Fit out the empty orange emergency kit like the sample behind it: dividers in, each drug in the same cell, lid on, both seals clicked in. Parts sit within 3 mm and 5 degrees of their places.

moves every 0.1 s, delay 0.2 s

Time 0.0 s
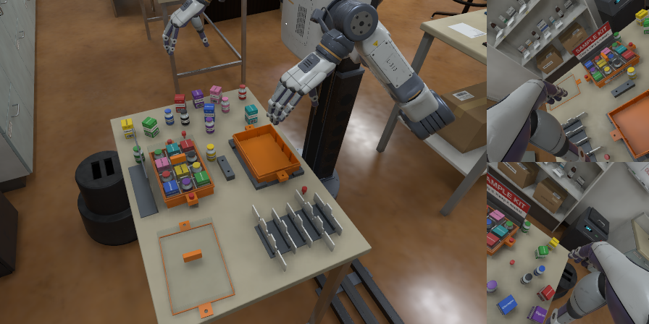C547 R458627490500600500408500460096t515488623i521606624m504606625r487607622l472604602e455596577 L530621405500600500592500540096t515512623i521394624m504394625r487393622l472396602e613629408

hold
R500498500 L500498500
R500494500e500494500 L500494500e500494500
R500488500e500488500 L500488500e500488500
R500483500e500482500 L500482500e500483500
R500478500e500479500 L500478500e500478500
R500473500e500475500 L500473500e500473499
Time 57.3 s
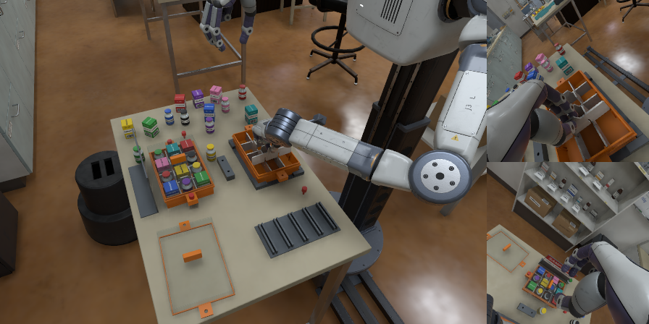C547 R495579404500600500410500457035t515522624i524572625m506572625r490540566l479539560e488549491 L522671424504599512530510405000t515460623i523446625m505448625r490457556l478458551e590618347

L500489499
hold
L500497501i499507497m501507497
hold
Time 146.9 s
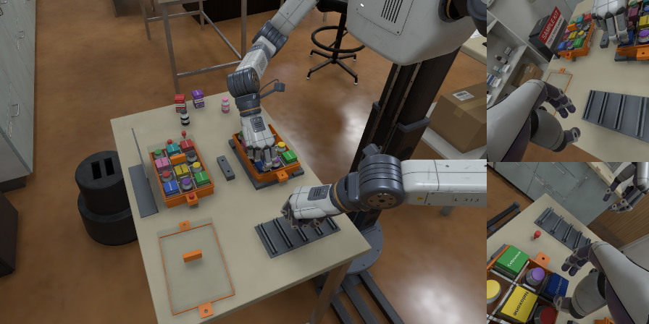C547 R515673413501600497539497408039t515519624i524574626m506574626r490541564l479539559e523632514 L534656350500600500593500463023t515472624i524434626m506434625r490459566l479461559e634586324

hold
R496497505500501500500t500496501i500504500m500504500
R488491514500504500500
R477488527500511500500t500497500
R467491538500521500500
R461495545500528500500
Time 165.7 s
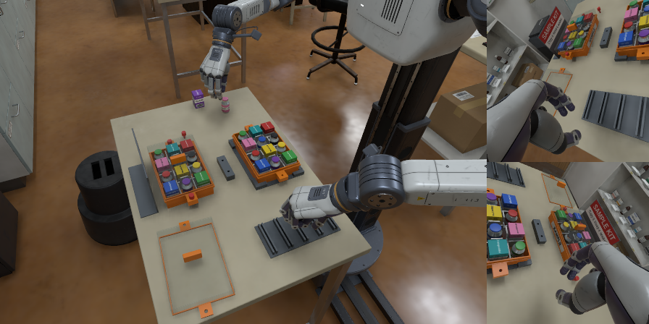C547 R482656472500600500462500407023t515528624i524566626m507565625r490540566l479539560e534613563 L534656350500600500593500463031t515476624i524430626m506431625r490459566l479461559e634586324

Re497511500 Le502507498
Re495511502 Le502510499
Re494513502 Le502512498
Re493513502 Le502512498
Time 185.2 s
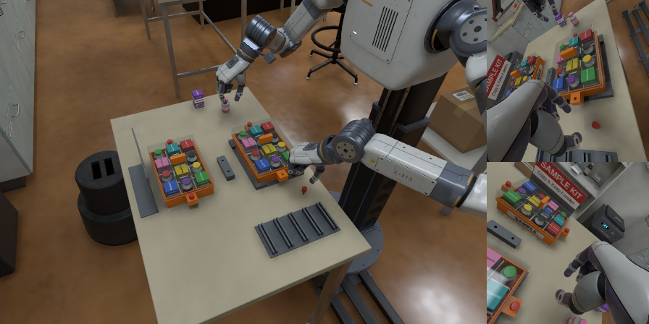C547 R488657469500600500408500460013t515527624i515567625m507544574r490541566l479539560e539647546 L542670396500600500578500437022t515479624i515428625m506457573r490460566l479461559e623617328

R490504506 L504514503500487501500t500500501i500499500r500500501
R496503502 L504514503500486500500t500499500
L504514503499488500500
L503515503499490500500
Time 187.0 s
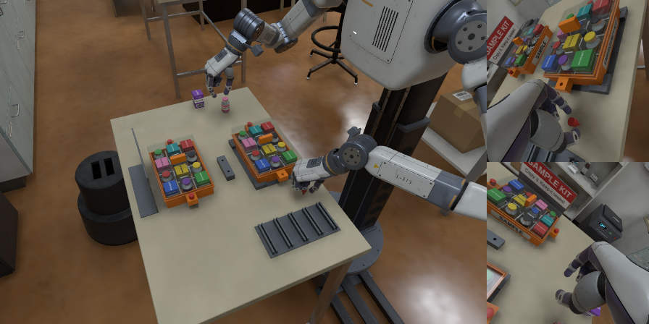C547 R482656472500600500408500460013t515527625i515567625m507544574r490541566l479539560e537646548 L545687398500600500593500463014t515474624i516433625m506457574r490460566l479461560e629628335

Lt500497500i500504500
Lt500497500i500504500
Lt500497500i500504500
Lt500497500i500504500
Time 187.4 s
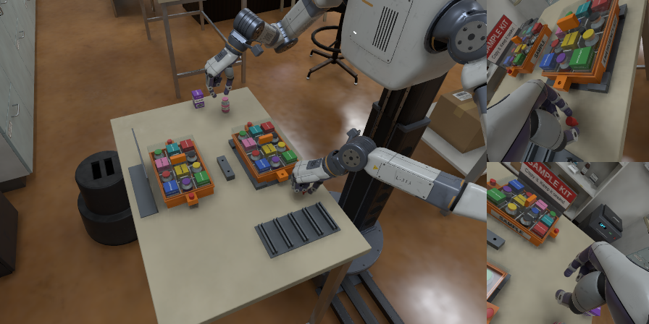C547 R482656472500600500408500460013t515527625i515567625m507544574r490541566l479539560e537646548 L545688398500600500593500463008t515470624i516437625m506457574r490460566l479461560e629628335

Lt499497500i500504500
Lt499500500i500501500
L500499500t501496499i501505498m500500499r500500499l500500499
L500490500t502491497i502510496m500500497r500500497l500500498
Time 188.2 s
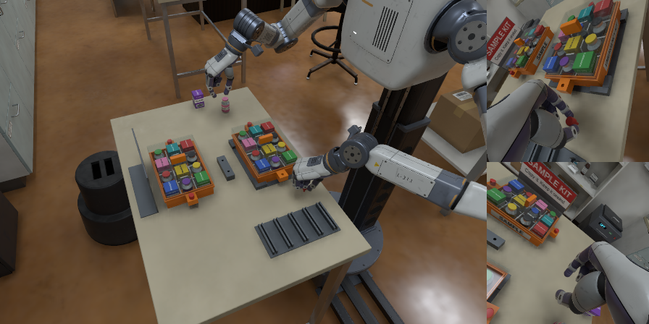C547 R482656471500600500408500460013t515527625i515567625m507544574r490541566l479539560e537646548 L544682398500600500594500466003t516467624i516442625m506456571r490460564l479461557e629628335

L480482513500468501500m500500497r500500497l501499498e471539533
L477487515500467501500m500500497r500500497l500500498e464541540
L476492515499468501500e462538545
L479501514499474500500m500500497r500499497l500500498
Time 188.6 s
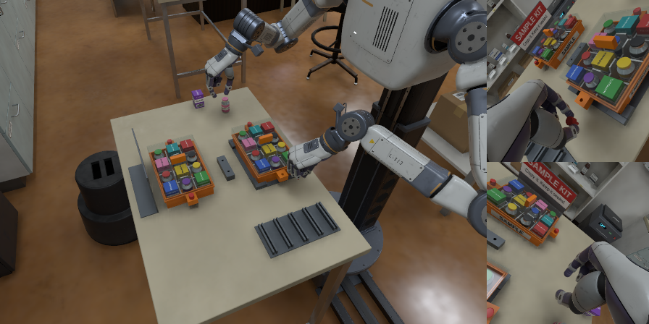C547 R482656472500600500408500460013t515527625i515567625m507544574r490541566l479539560e537646548 L538674403498600500600501506003t516467624i517442625m506456568r490460560l479460554e619643347

L484509511499481500500
L491509506499490500500
Lm500499498r499499499l500499499
hold
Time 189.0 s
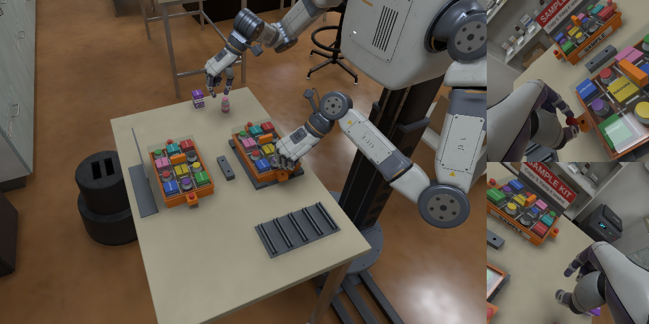C547 R482656472500600500408500460013t515527625i515567625m507544574r490541566l479539560e537645548 L530675408498600499592502538003t516467624i517442625m506456565r490459557l479460552e610652361

hold
Li501510497r500499499l500499499
L500501500500500501500
L500503500499500502500
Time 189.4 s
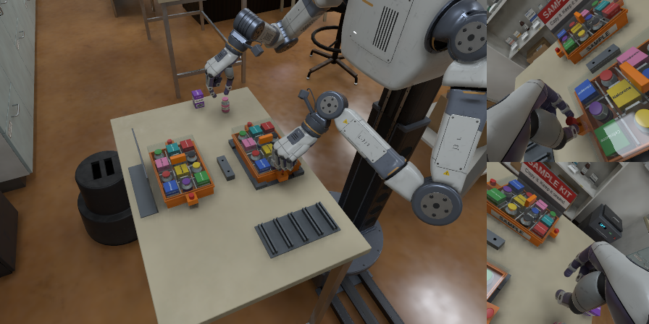C547 R482656471500600500408500460013t515527625i515567625m507544574r490541566l479539560e538645548 L530675408498600499592502539003t516467624i517442625m506455563r490458557l478459551e609652361

L500505500
L500506500
L500506500
L500506500
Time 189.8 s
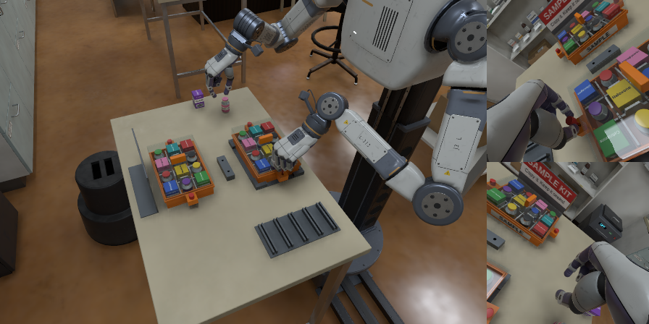C547 R482656472500600500408500460013t515527625i515567625m507544574r490541566l479539560e538645548 L529676408496600498592504539003t516466624i516442625m506455563r490458556l478458551e611652361

L500506500
L500506500
L500506499
hold
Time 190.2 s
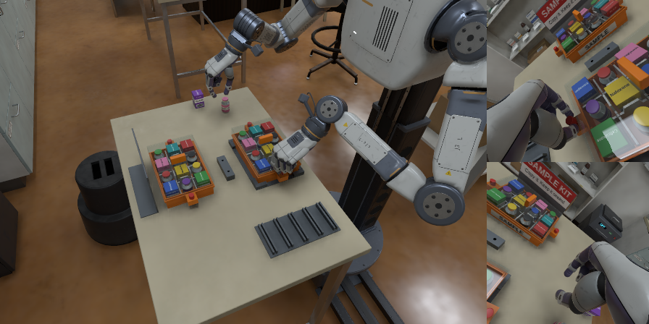C547 R482656472500600500408500460013t515527625i515567625m507544574r490541566l479539560e538645548 L529678408496600498592504539003t516466624i516442625m506455563r490458556l478458551e612652361

hold
hold
Lt501492498i501509497r500499500
Lt500497499i500503499r500499500
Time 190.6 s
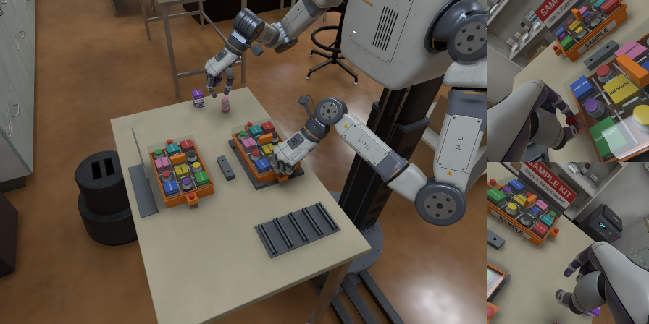C547 R482656472500600500408500460013t515527625i515567625m507544574r490541566l479539560e538645548 L529679408496600498592504539003t516466624i516442625m506455563r490458556l478458551e612652361

Lt500501500i500499500r500501500
Lt500503500i500497500r500501500
Lt500505500i500495500
hold
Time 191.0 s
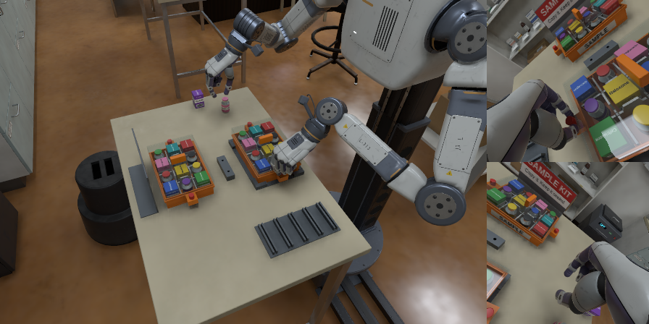C547 R482656472500600500408500460013t515527625i515567625m507544574r490541566l479539560e538645548 L529679408496600498592504539005t516468624i516441625m507455563r490458556l478458551e612652361

Lt500502500i499496500m500500502r500500502l500501501
Li499497500m500502504r500501504l500502503
Lm500501507r500503504l501502506
L500499500t500501500m500500504r500501506
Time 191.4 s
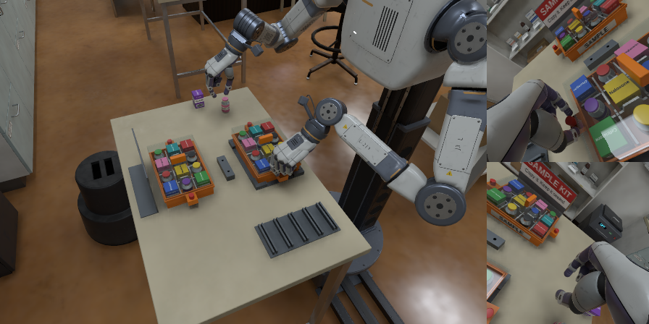C547 R482656472500600500408500460013t515527625i515567625m507544574r490541566l479539560e538645548 L529680408496600498592504539011t515472624i516436625m507455564r490458557l478459551e612652361

L499497500m500500502
L498491500501500498500m500500502r500499503l500500502
L495486499502500496500r500500502l500500502
L490488496m500500502r500500502
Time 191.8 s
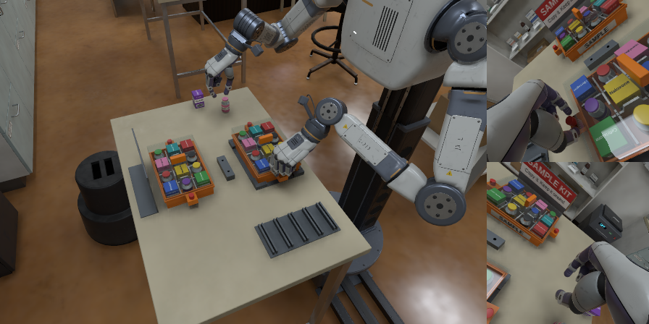C547 R482656472500600500408500460013t515527625i515567625m507544574r490541566l479539560e538645548 L529679408497600498592504539012t515472624i515434625m507457569r490460563l479460557e611652361

L487495494m500500502r500500502l500500502
L490502495m500500502
L496507498m500500502
L500511500m500500502
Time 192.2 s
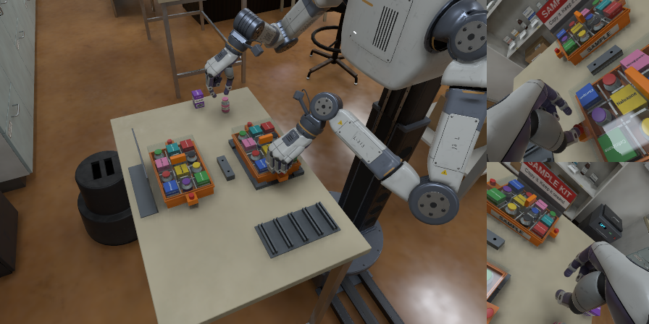C547 R482656472500600500408500460013t515527625i515567625m507544574r490541566l479539560e538645548 L525675406500600500592500539013t515474624i515434625m507457571r490460566l478461559e607652362

L500513499t500497500e504500498
L499511499e503500498
L499508498t501495501e502500498
Lt501494500
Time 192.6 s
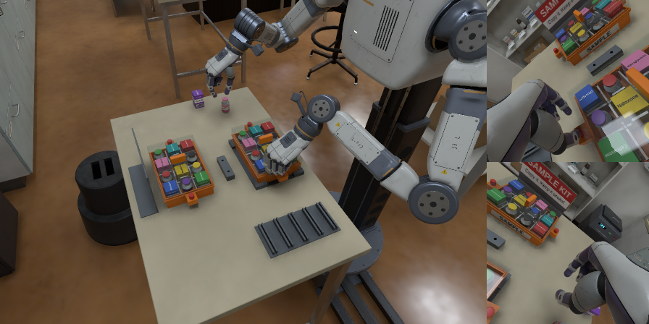C547 R483656472500600500408500460013t515527625i515567625m507544574r490541566l479539560e538645548 L525677406500600500592500539016t514476624i515434625m507457573r490460566l478461560e607652361

Lt502493500
hold
L499507498t502493499
L499503498t502492499
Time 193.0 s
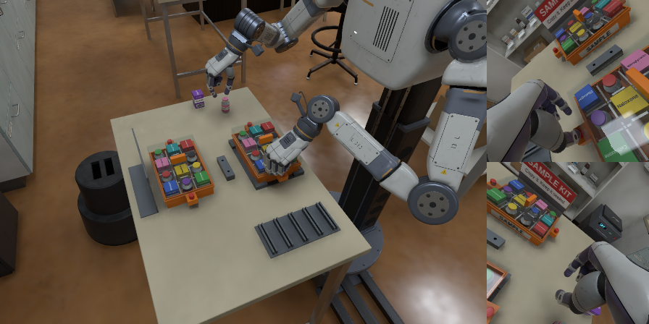C547 R483656472500600500408500460013t515527625i515567625m507544574r490541566l479539560e537646548 L525677406500600500592500539015t514475625i515434625m507457574r490460566l478461560e607652361

L499500498
L499496499t501492499
L499492499t501492499
L500488500t500501500
L502482496t499504500
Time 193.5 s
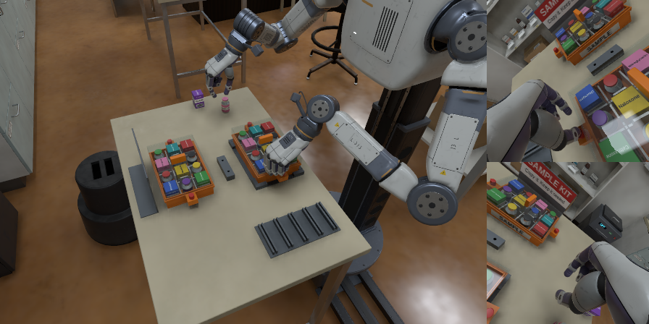C547 R482656471500600500408500460013t515527625i515567625m507544574r490541566l479539560e537646548 L525676406500600500592500539008t516469624i515434625m507457574r490460566l478461560e606652361

L506474489t499505500
L510471479
L513472471
L512481471e514485477
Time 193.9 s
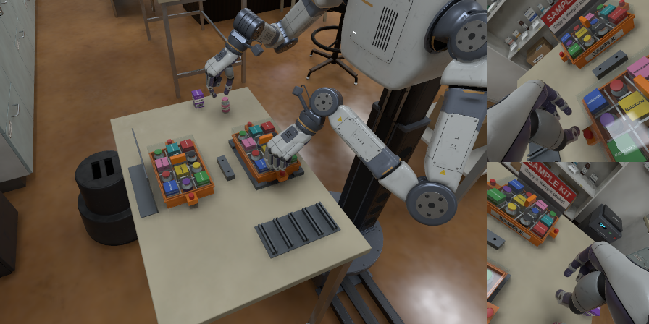C547 R482656472500600500408500460013t515527625i515567625m507544574r490541566l479539560e537646548 L526667403500600500592500539011t515472624i515434625m507457574r490460566l478461560e606649358

L510496478e517488482
L505505487
L502505496
hold
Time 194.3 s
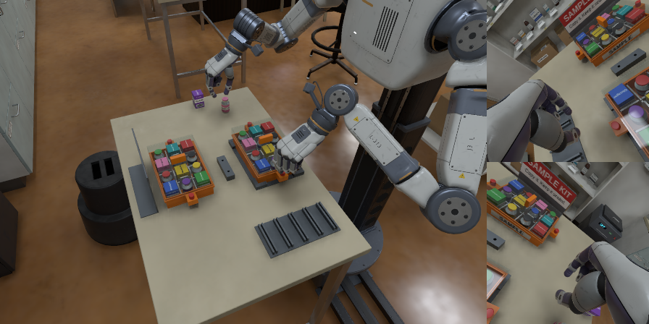C547 R482656471500600500408500460013t515527625i515567625m507544574r490541566l479539560e537645548 L531662393500600500592500539012t515473624i515434625m507457574r490460566l478461560e612645350

hold
hold
hold
hold
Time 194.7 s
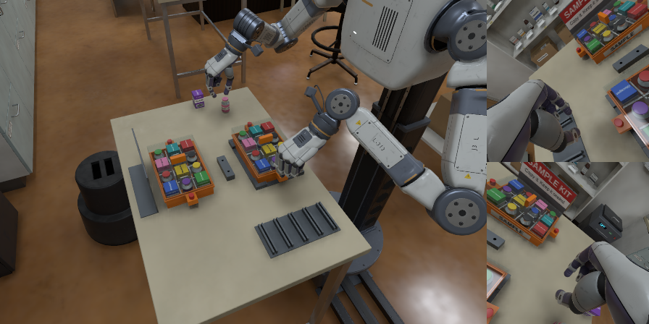C547 R482656472500600500408500460013t515527625i515567625m507544574r490541566l479539560e537645548 L531662392500600500592500539012t515473624i515434625m507457574r490460566l478461560e612645350

hold
hold
hold
hold
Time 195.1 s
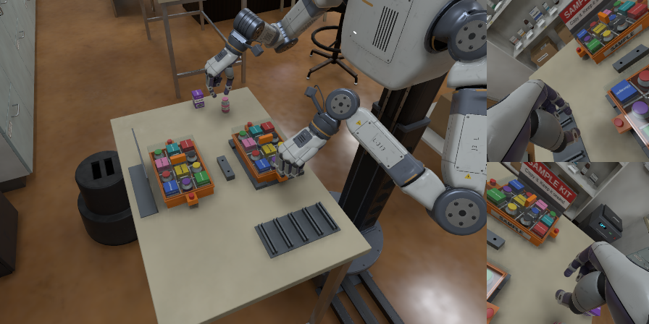C547 R482656472500600500408500460013t515527625i515567625m507544574r490541566l479539560e537645548 L531662392500600500592500539012t515473624i515434625m507457574r490460566l478461560e612645350

hold
hold
hold
hold
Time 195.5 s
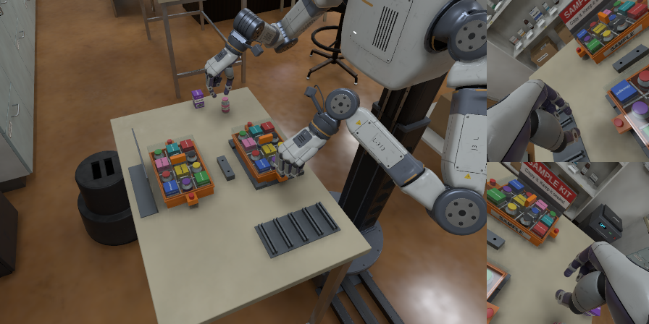C547 R482656472500600500408500460013t515527625i515567625m507544574r490541566l479539560e537646548 L531662392500600500592500539012t515473624i515434625m507457574r490460566l478461560e612645350

done
